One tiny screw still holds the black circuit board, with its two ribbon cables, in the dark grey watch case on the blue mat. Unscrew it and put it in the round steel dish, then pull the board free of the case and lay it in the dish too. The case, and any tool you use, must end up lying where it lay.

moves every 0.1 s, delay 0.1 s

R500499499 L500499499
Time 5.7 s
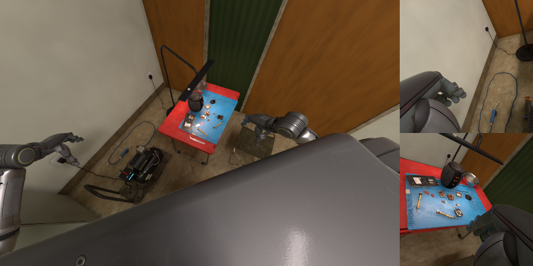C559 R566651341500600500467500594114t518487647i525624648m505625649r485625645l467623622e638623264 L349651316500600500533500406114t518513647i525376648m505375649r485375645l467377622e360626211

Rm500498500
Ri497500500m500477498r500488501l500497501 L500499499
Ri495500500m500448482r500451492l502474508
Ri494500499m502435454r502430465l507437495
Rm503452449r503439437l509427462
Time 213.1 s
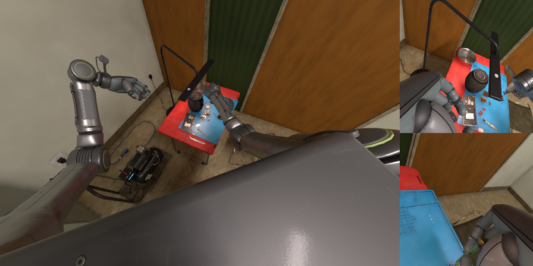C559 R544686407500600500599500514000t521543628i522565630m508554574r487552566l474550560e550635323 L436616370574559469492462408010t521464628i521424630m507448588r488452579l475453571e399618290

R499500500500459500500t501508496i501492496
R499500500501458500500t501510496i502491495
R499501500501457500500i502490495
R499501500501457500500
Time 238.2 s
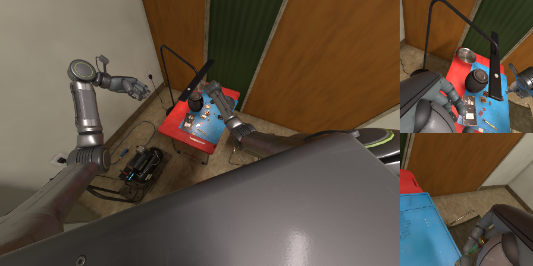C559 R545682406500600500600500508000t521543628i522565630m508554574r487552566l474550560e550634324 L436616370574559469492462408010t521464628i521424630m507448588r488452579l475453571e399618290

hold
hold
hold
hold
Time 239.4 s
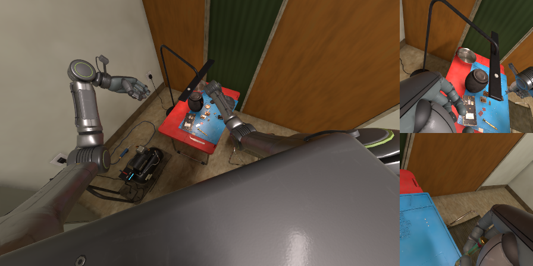C559 R545682406500600500600500509000t521543628i522565630m508554574r487552566l474550560e550634324 L436616370574559469492462408010t521464628i521424630m507448588r488452579l475453571e399618290

R495493505505484498500
R495491507506480497500
R494491508507478496500
R494491508508477496500i501494497
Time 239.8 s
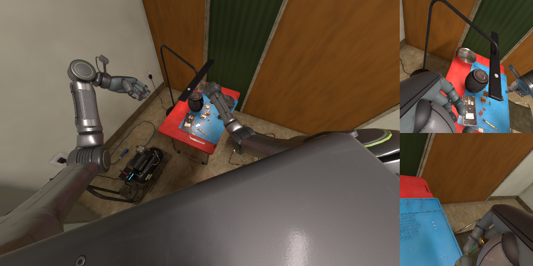C559 R543680408502600506596496527000t521543628i522565630m508554574r487552566l474550560e550637319 L436616370574559469492462408010t521464628i521424630m507448588r488452579l475453571e399618290

R494491508508477497500t501506497i501493496
R495492508508477497500t501507497
R495491508508477497500t501508496i501492495
R495491508508477496500t501509496i502491495
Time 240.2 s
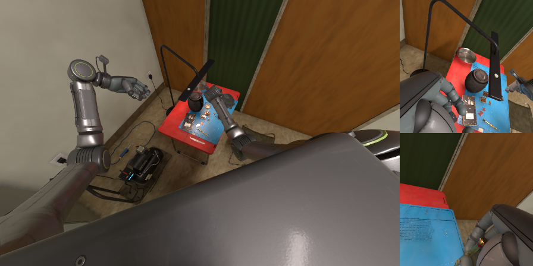C559 R542678412503599514586490550000t521543628i522564630m508554574r487552566l474550560e552641312 L436616370574559469492462408010t521464628i521424630m507448588r488452579l475453571e399618290

R496491508508477496500t501510495i502490494
R496492508508477497500
R496492508508477497500
R496492508508477497500
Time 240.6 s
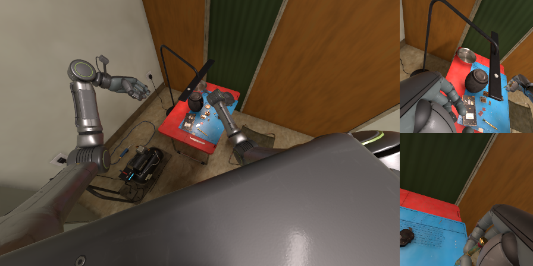C559 R540676415503597522571482568000t521543628i522564630m508554574r487552566l474550560e555645307 L436616371574559469492462408010t521464628i521424630m507448588r488452579l475453571e399618290

R496491508508477497500
R497491508508477497500
R497492508508477497500
R497493508508477497500
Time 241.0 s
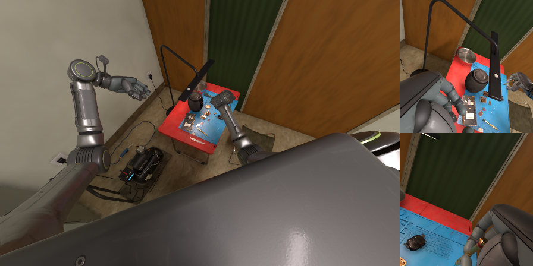C559 R539673418500595530552474582000t521543628i522564630m508554574r487552566l474550560e561647302 L436616371574559469492462408010t521464628i521424630m507448588r488452579l475453571e399618290

R497493508508476497500
R498494508508476497500
R497494508508476497500
R498496509508477497500
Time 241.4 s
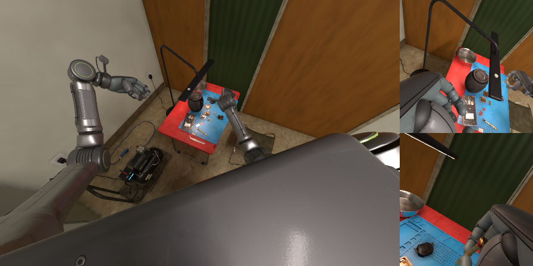C559 R538672421495593537529466589000t521543628i522564630m508554574r487552566l474550560e568647300 L436616371574559469492462408010t521464628i521424630m507448588r488452579l475453571e399618290

R498496509507477498500
R498498509507477498500
R499499509507477497500
R499499509508476497500
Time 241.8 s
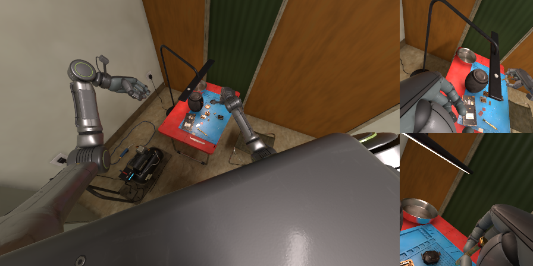C559 R536671424488590542505459591000t521543628i522564630m508554574r487552566l474550560e576646300 L436616371574559469492462408010t521464628i521424630m507448588r488452579l475453571e399618290

R499499510508476497500
R499499510507477498500
R499500510507477498500
R499499510507478498500
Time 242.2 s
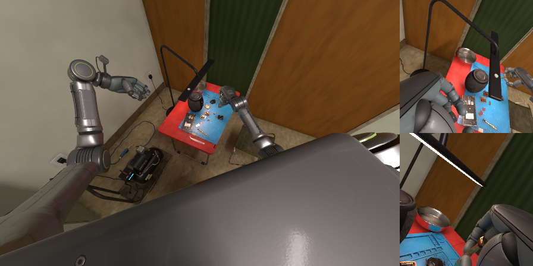C559 R535671428481587545481452586000t521543628i522564630m508554574r487552566l474550560e584643303 L436616371574559469492462408010t521464628i521424630m507448588r488452579l475453571e399618290

R500499510507479498500
R500499510507480498500
R500499509506481498500
R500499509506481497500
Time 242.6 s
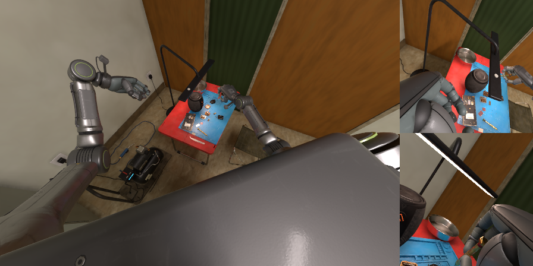C559 R535672431473585546462447576000t521543628i522564630m508554574r487552566l474550560e588640307 L436616371574559469492462408010t521464628i521424630m507448588r488452579l475453571e399618290

R500498510506481497500
R500499510506481497500
R499498510506481498500
R499498508506483498500
